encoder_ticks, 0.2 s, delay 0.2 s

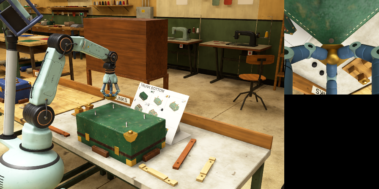R joints 0 9 95 0 65 -104, 454 -2 219, -1 0 -100, -24 97 1, 18, tips 0 -16 131, 16 9 132, -14 8 132. Torso joints 160. Base. Camera -691 -1265 774, 72 63 -31, 66 -75 -1
2053,2151,3130,2052,2790,859,18,0,-16,131,16,9,132,-14,8,132,160,0,0,2048

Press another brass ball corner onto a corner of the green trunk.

2048,2161,3134,2043,2775,863,3,0,-3,122,-4,-2,116,6,-2,116,160,0,0,2048
